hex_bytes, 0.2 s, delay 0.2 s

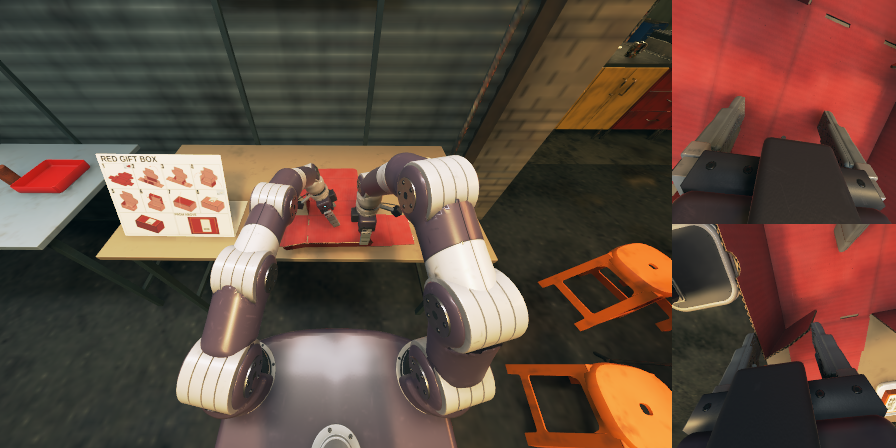R 93 618 453, 0 100 3, -1 -3 100, 66. L -9 685 595, 37 93 4, 16 -2 -99, 94. Base. Head 0 51. Camera 706, 0 78 62, 100 0 0

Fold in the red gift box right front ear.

8018237EF8008008004D08037F6805800800800000800800800800800
